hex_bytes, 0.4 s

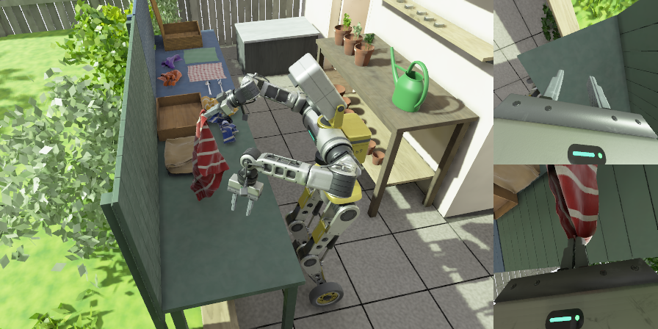R -178 788 1202, -83 55 11, -13 0 -99, 2. L -46 947 828, -19 96 -18, -92 -11 37, 45. Base. Camera 2112, -2 66 75, 100 3 0

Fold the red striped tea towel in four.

6677C97ADA2484097BFF9800800800800800800973800800800
